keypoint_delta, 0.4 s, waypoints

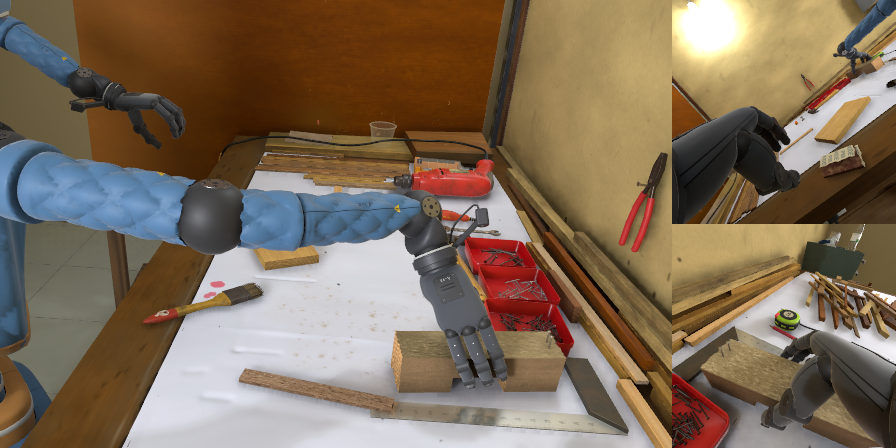R 245 502 672, 42 90 8, 8 6 -100, 79, tips 17 -1 123, 28 94 125, 6 96 124, -17 94 121. L -375 398 1288, 54 84 -6, -83 55 10, 40, tips 17 -19 124, 26 -75 124, 6 -75 124, -15 -76 121. Camera 553, 3 42 91, 100 -6 0

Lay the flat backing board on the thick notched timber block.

R500515500501501485498499516t499509500i500493500m500492500r501490500 L500500500496502500503497500t500500500i500500500m500500500r500500500
